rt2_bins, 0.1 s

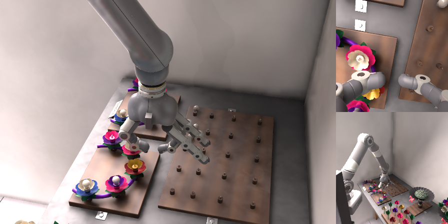R 492 -205 876, -1 0 -100, 78 -63 -1, 20, tips 0 -23 158, 30 125 157, 0 20 160, -30 125 157. Base. Camera 125 -850 1565, 43 67 -61, 84 -54 0

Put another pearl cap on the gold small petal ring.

0 145 133 125 129 126 131 221 128 128 128 128 128 128 128 128 128 128 128 128 128 128 128
